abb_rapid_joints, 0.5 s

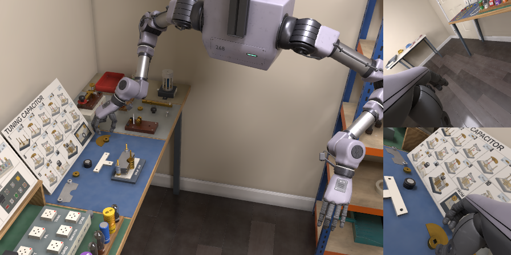R joints -56 48 107 -23 -42 106, 199 -525 58, 3 -3 -100, 70 -72 4, 38, tips 15 20 124, 23 74 125, 5 73 126, -11 40 66, -27 38 59. L joints -46 62 117 12 -31 51, 328 449 126, 0 0 -100, -100 0 0, 96, tips 15 12 123, 26 -105 124, 5 -106 125, -16 -106 122, -40 -102 103. Torso joints 555. Base. Camera 1492 469 1158, -76 -34 -56, -43 90 4
T_ROB_R: MoveAbsJ [-56.5,47.7,106.5,-23.3,-41.9,106.0], vmax, fine, tool0;
T_ROB_R: g_MoveTo 38.0;
T_ROB_R: Set_thumb [14.5,20.5,124.1];
T_ROB_R: Set_index [22.9,73.7,125.2];
T_ROB_R: Set_middle [5.0,73.3,125.5];
T_ROB_R: Set_ring [-11.3,40.1,65.6];
T_ROB_R: Set_little [-27.1,38.0,58.9];
T_ROB_L: MoveAbsJ [-45.7,61.8,117.4,12.4,-31.4,51.0], vmax, fine, tool0;
T_ROB_L: g_MoveTo 96.0;
T_ROB_L: Set_thumb [15.0,12.0,123.1];
T_ROB_L: Set_index [25.9,-105.4,124.4];
T_ROB_L: Set_middle [5.0,-106.2,125.3];
T_ROB_L: Set_ring [-16.1,-106.3,121.7];
T_ROB_L: Set_little [-39.7,-102.0,103.2];
Set_torso [555.2];
Set_base [0.0,0.0,0.0];

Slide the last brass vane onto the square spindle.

T_ROB_R: MoveAbsJ [-49.3,38.9,99.2,-24.3,-37.3,97.6], vmax, fine, tool0;
T_ROB_R: g_MoveTo 38.2;
T_ROB_R: Set_thumb [14.6,20.3,124.1];
T_ROB_R: Set_index [23.2,73.7,125.2];
T_ROB_R: Set_ring [-11.6,40.7,65.1];
T_ROB_R: Set_little [-27.4,37.9,59.0];
T_ROB_L: MoveAbsJ [-45.5,61.6,117.5,12.6,-31.6,50.6], vmax, fine, tool0;
